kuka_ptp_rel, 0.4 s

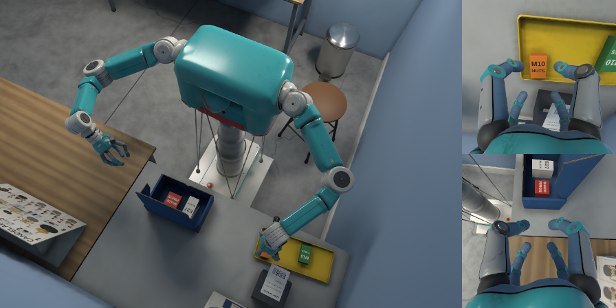R joints 42 60 -26 96 104 -83 75, 473 -260 202, 2 64 -76, 77 -50 -40, 44, tips 0 -29 123, 28 0 123, 0 29 123, -29 0 123. L joints 53 64 -53 85 80 -85 -4, 497 404 81, -1 0 -100, -84 54 0, 64, tips 0 39 123, 39 0 123, 0 -39 123, -39 0 123. Torso joints 443. Base. Camera 806 362 1435, -40 -18 -90, -45 89 2

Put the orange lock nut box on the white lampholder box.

R: GRIP(43.6)
L: PTP_REL {A1 -4.00, A2 -3.43, A3 -1.66, A4 -2.97, A5 -3.67, A6 5.23, A7 -0.72}
L: GRIP(64.4)
L: SET_index({index_x -1.2, index_y 0.0, index_z 0.0})
L: SET_middle({middle_x 0.0, middle_y 1.2, middle_z 0.0})
